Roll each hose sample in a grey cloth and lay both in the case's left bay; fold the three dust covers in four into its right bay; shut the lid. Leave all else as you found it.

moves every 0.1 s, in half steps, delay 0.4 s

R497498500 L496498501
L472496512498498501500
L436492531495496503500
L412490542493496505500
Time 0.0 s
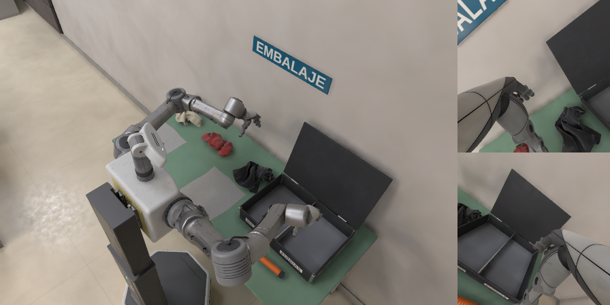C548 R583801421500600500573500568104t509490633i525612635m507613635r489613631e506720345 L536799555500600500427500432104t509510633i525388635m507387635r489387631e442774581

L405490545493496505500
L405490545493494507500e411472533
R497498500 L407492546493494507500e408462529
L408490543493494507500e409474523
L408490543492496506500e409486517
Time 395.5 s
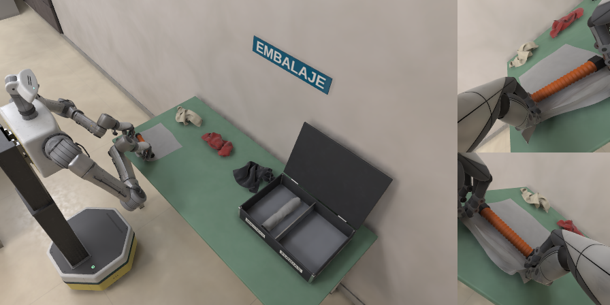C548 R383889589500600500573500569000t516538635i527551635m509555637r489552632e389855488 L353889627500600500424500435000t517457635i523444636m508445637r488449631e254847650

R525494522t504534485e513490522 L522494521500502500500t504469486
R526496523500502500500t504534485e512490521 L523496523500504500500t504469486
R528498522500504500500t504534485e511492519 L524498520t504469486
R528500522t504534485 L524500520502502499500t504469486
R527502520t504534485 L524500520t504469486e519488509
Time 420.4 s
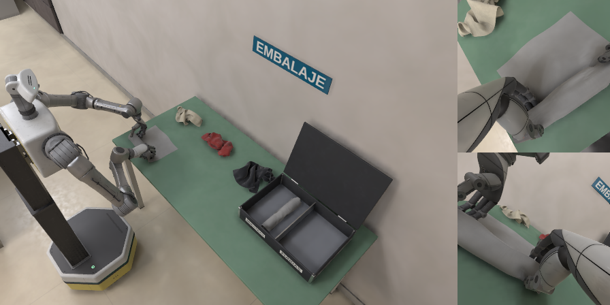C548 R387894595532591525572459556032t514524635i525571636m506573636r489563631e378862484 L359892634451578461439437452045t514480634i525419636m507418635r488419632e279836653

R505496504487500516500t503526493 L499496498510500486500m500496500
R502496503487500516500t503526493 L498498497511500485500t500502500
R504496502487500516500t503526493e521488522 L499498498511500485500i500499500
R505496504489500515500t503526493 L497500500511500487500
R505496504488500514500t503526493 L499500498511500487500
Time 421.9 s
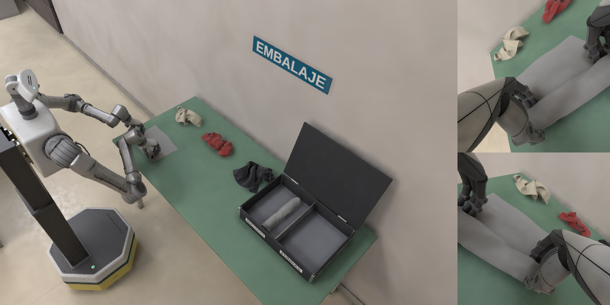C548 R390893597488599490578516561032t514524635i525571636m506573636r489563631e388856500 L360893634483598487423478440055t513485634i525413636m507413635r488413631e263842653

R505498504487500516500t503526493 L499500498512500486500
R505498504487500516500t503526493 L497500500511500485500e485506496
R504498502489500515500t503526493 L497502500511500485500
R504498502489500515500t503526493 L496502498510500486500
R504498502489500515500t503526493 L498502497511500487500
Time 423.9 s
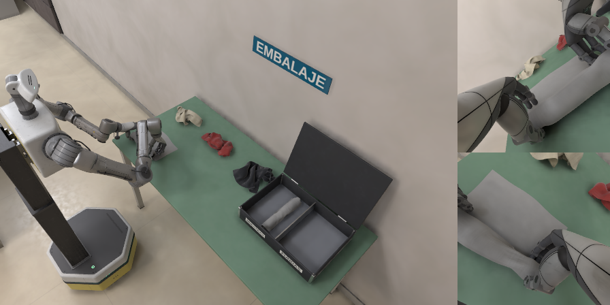C548 R392893599452579462563561548032t514524635i525571636m506573636r489563631e393848517 L360894635522596517425528440047t513482634i525418636m507418635r488417631e248853645

Rt503526493 L498500497507500490500t502491500i500507500m500505500r500505500
Rt503526493 L499500498505500494500t500500499i500507499m500507499r500505500
Rt503526493 Lt501489498i499509498m500506498r500506500
R499498498501498502500t503526493 L499500498t502480495i499514496m499509497
Rt503526493 Lt503472493i498516495m499509496
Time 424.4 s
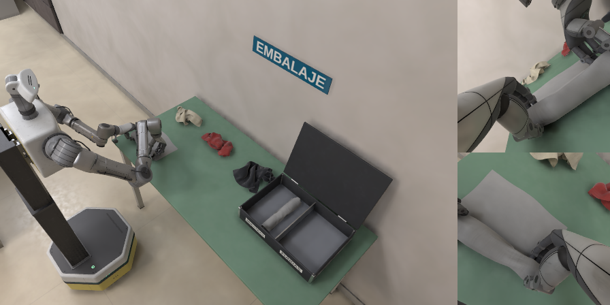C548 R392893598452579462563561548032t514524635i525571636m506573636r489563631e393848517 L360894634531592525429540442033t514475635i525426636m507426637r488429631e245855642

Rt503526493 Lt503472492
Rt503526493 Lt503473492
Rt503526493 Lt503473493
Rt503526493 Lt503473493
R499498498500500500500t503526493 Lt503473493
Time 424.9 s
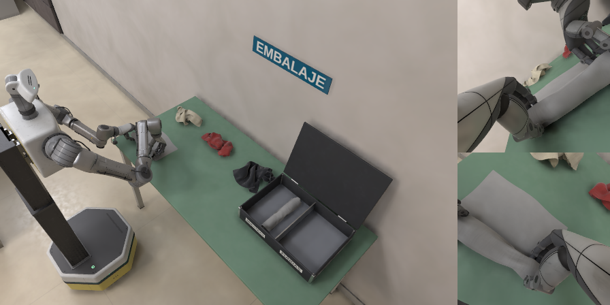C548 R392893599452579462562561549032t514524635i525571636m506572636r489563631e393848517 L360894634532591526429542443032t514476635i525427636m506428636r489436631e245855641

Rt502519495i499491497m500496498r500505501 Lt503473493
R498496497500498497500t500505498i500502499m500504499r500512501 Lt503473493
R495496496t499496499i500510499m500509499r500514500 Lt503473493
R495496496502498499500t499493500i500511500m500509500r500512500 L500498500500500500500t503473493
R497496495t499492500i500510500m500507500r500510500 L503496500495500506500t503473493
R498496497502500499500t500499500i500501500m501500500r500503500 L504496502489500513500t503473493
R498496497504500495500t500499500i500501500m500501500r500504500 L504496502489500515500t503473493
R498496497505498494500t499496500i500503500m500504500r500506500 L504494502489500515500t503473493
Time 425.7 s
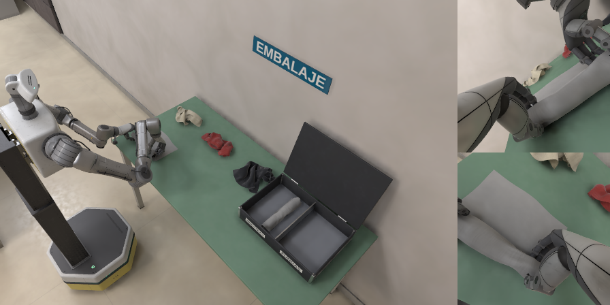C548 R392892598453580462563560550042t514523634i525580635m506580635r489577631e393848516 L360894634532591526429542443032t514476635i525427636m506428636r489436631e245855642

R496496498507498490500m500506500 L506492501489500515500t503473493e527482520
R496496498511500487500 L507494503487500516500t503473493
R499498498512500486500m500501500 L505494504487500516500t503473493
R499498498511500485500m500499500 L504494502487500516500t503473493
R498498497510500486500 L504496502487500516500t503473493
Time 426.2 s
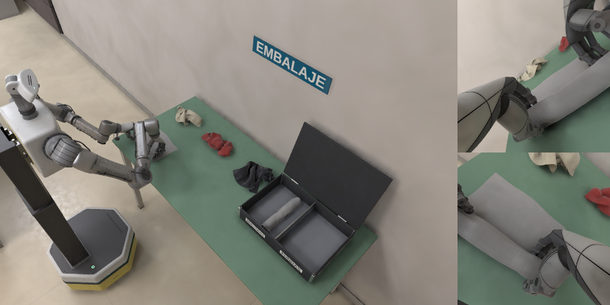C548 R392892598458584465565555552054t513517634i525586635m506586635r489586632e393849514 L361894635520597516425525439032t514476635i525427636m506428636r489436631e250852645

R498500497511500487500 L505496504489500515500t503473493
R499500498512500486500 L505494504489500515500t503473493
R497500500512500486500 L505494504487500516500t503473493
R497500500512500486500 L504496502487500516500t503473493
R498500497510500486500 L505496504489500515500t503473493e529480514
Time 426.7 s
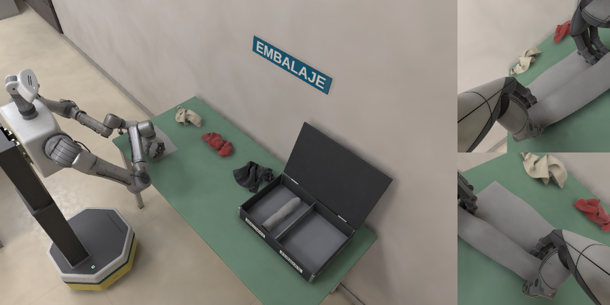C548 R392892598470592475572540558056t513515634i525587635m507587635r489587632e392851508 L362893636504600504422506437032t514476635i525427636m506428636r489436631e256848649

R498500497510500486500 L503496505487500516500t503473493
R498500497512500486500 L503496505487500516500t503473493
R498500497512500486500 L504496502487500516500t503473493
R498500497510500486500 L505496504489500515500t503473493
R497500500510500486500 L505496504489500515500t503473493
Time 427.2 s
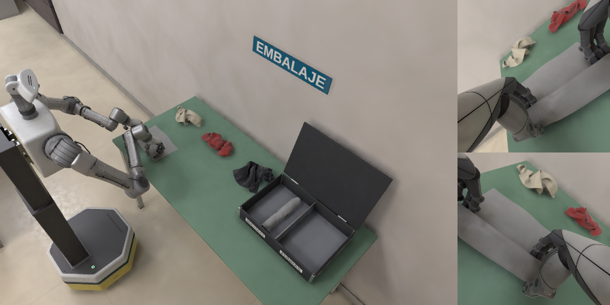C548 R393892598482597485576523561056t513515634i525587635m507587635r489587632e390854503 L363893636489599491423486438032t514476635i525428636m506428636r489436631e264843652

R497502500512500486500 L505496504487500516500t503473493
R499502498512500486500e497504482 L504498502487500516500t503473493
R498500497512500486500 L504498502488500514500t503473493
R498502497512500486500 L503498505489500515500t503473493
R496502498511500487500 L503496505487500516500t503473493
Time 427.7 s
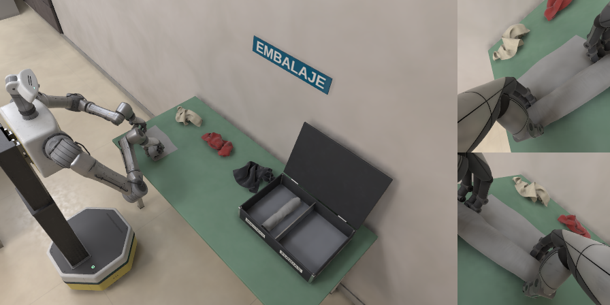C548 R393893599496600496578506563056t513515634i525587635m507587635r489587632e387856498 L364892637474594479426467441032t514476635i525428636m506428636r489436631e271839654

R499502498510500486500 L504498502487500516500t503476494i498514496m500509497
R499502498511500485500 L504500502489500515500t503474493i498515496
R499502498512500486500 L504500502489500515500t502477494i499513496
R496500498511500487500 L504498502488500514500t502480496i499512497m500508498
R496500498506500491500 L501498502493500507500t502479495m500508497
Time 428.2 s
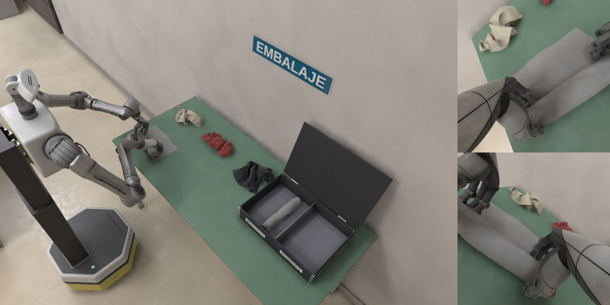C548 R393894599509599506577489562056t513515634i525587635m507587635r489587632e385858493 L365892638460586468433449446031t514475635i525428636m506428636r489436631e279836654

Lt502480495
Lt502480495
Lt502480495
Rt500502500i500498500m500498500r500498500 L499498498500500500500t502480495
R499498498505500497500t501505500i500495500m500495500r500495500 Lt502480495
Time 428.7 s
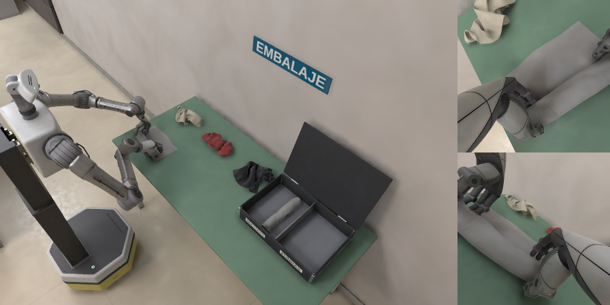C548 R394894599518597513576478561056t513515634i525587635m507587635r489587632e383860490 L365892638452579461438439451031t514475635i525428636m506427636r489436631e284834653

R499498498509500491500m500495500r500495500 Lt502480495
R496500498510500490500t501504500i500495500m500495500r500495500 Lt502480495
R496500498510500490500t501505500i500495500m500495500r500495500 Lt502480495
R496500498509500489500t501508500i500493500m500493500r500493500e497500490 Lt502478494i498513496m500509497
R496500498509500489500t502510500i500491500m500491500r500491500 Lt503476494i498514496
R499500498509500489500t502510500i500489500m500489500r500489500 Lt503474493i498516496m500510497
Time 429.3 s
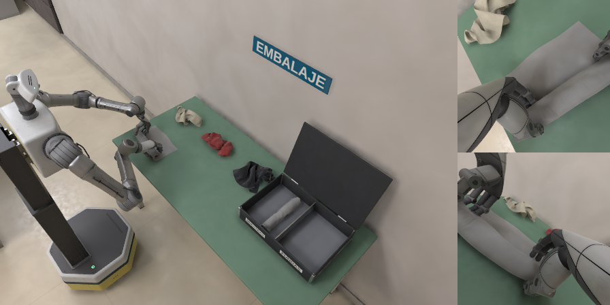C548 R394894599522596517575472560047t513519634i525582635m506582635r489583632e381861488 L365892638452579461438439451031t514475635i525428636m506427636r489436631e284834653

R498500497507500490500t501509500i500495500m500495500r500494500 Lt503474493
R496498498505500494500t500500499i500493499m500493499r500494499 L497498500t503474493
Rt501508498i499494498m500495498r500493499 Lt503473493i499516495r500501500
Rt502517496i499489497m500492497r500492499 Lt502480495i499513496m500508497
Rt503527494i498486496m500492497 Lt502480495
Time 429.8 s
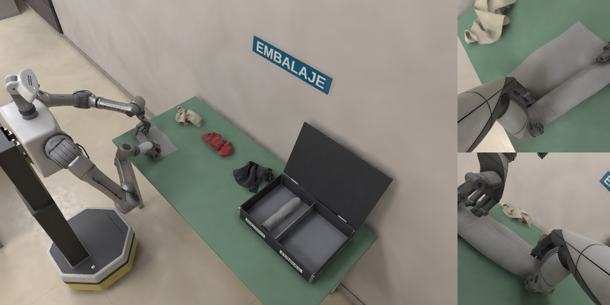C548 R394894599531592525571460557033t514524635i525573636m507574637r489573632e379861486 L365892638452579461438439450031t514475635i525428636m507427636r489436631e284834653

Rt503528493i498486496r500494498 Lt502477494i498514496m500509497
Rt503528493 Lt503475494i498515496m499510497
Rt503528493 Lt503473492i498516495
Rt503528493m499492497 Lt503473492
Rt503528493 Lt502479495i498512496m500508497
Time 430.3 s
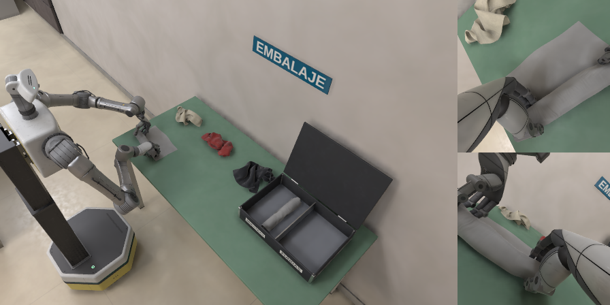C548 R393894599533591527571458557033t514522635i525571636m507572636r488570633e379862485 L365892638452579461438439450031t514476635i525429636m507428636r489437631e284834653

Rt503528493 Lt502480496i498511497
Rt503528493 L497498500t501488497i499505498m500502498r500494501
Rt503528493 L496498498502500499500t500499499i500495499m500494499r500488500
Rt503528493 L496496498t499505499i500489499m500490499r500483500
R502500499498500501500t503528493r500495498 L494496499502500499500t499507500i500489500m500490500r500489500
R503500500493498507500t503528493 L496496498t499507500m500494500r500491500
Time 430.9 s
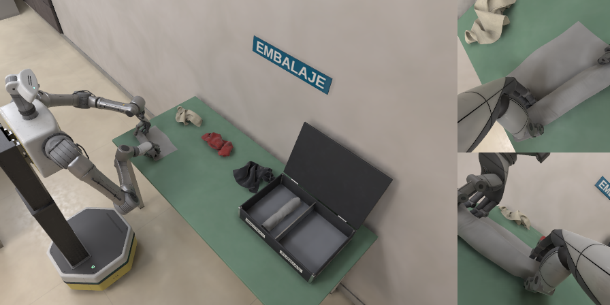C548 R393894599532591527571458557033t514522635i524571636m506571636r488570632e379861485 L365892638452579462438439451031t514476635i525429636m507428636r489437631e284834653

R504498502489500513500t503528493 L496498498502500499500t500501500i500500501m500501500r500498500
R505498504487500516500t503528493 L496498498504500495500t500501500i500499500m500499500r500495500
R503496505487500516500t503528493r501496499 L496496498506500491500t499504500i500497500m500496500r500494500
R502494503489500515500t503528493 L496496498509500489500
R502494503487500516500t503528493 L496498498511500487500m500497500
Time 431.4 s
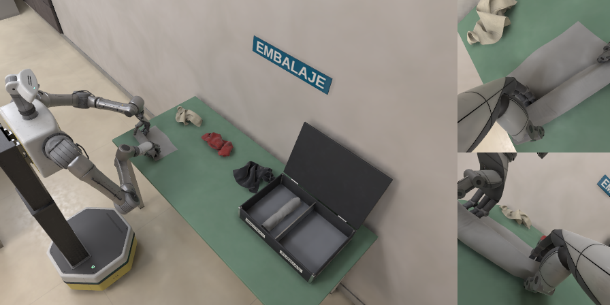C548 R394894599529593524572463559033t514522635i524570636m506571635r488569632e380861487 L365892638453580463438440450048t513481634i525417636m507417636r488419632e283834653

R504496502486500515500t503528493r500497499e523486525 L498498497511500487500e482502505
R505494504486500515500t503528493 L499498498510500486500
R505494504487500516500t503528493 L499498498511500485500
R502494503487500516500t503528493 L496500498512500486500
R504496502489500515500t503528493 L496500498511500487500
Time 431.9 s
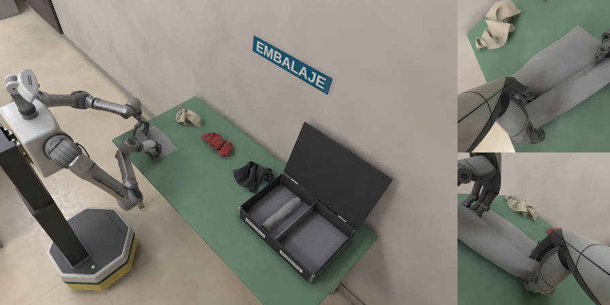C548 R394894600514598512576482562033t514522635i524570636m506571635r489568631e385858492 L364892638461587469432450445055t513485634i525414636m507413636r488413632e278836654

R505496504488500514500t503528493 L496500498510500486500
R505496504486500515500t503528493 L498500497511500485500
R503494505487500516500t503528493 L499500498512500486500
R504496502487500516500t503528493 L499500498511500487500
R504496502487500516500t503528493 L498500497510500486500
